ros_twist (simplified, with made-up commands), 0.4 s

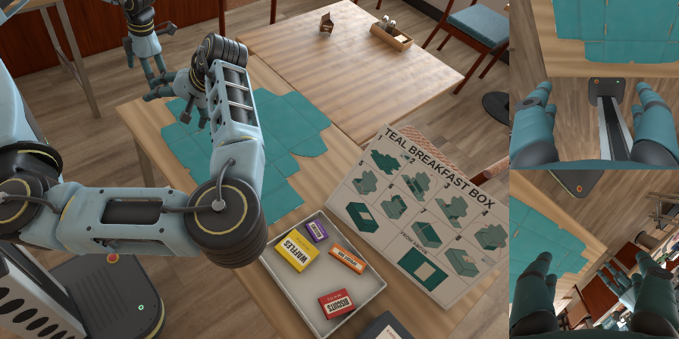R 395 -59 341, -13 52 -84, -66 59 47, 112, tips 19 -66 131, 19 66 131, -19 66 131, -19 -66 131. L 423 151 263, 0 0 -100, 0 -100 0, 112, tips 19 66 131, 19 -66 131, -19 -66 131, -19 66 131. Base. Camera 122 -582 899, 44 41 -80, 78 -61 11

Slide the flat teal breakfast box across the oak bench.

right_twist: {linear: {x: 0.150, y: 0.027, z: 0.113}, angular: {x: 1.28, y: -0.91, z: 0.48}}
right_gripper: {position: 0.112}
right_thumb: {thumb_x: 0.000, thumb_y: 0.000, thumb_z: 0.000}
right_index: {index_x: 0.000, index_y: 0.000, index_z: 0.000}
right_middle: {middle_x: 0.000, middle_y: 0.000, middle_z: 0.000}
right_ring: {ring_x: 0.000, ring_y: 0.000, ring_z: 0.000}
left_twist: {linear: {x: 0.000, y: 0.000, z: 0.000}, angular: {x: 0.00, y: 0.00, z: 0.00}}
left_gripper: {position: 0.112}
left_thumb: {thumb_x: 0.000, thumb_y: 0.000, thumb_z: 0.000}
left_index: {index_x: 0.000, index_y: 0.000, index_z: 0.000}
left_middle: {middle_x: 0.000, middle_y: 0.000, middle_z: 0.000}
left_ring: {ring_x: 0.000, ring_y: 0.000, ring_z: 0.000}
cmd_vel: {linear: {x: 0.000, y: 0.000}, angular: {z: 0.000}}
